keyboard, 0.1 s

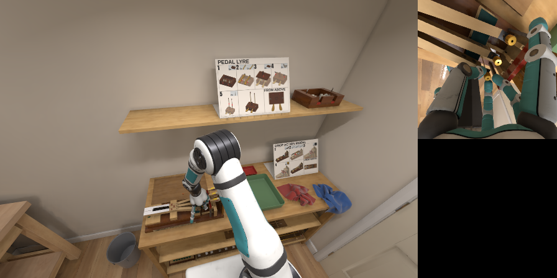R -38 844 466, 20 98 4, 94 -18 -28, 18, tips 0 -17 146, 100 -32 140, 12 13 146, -8 15 146, -101 -33 140. Base. Camera 1838, 0 59 81, 100 0 0

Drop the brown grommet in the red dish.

> a2 r13 w2 j1 index 1 0 -1 little -2 -1 -2
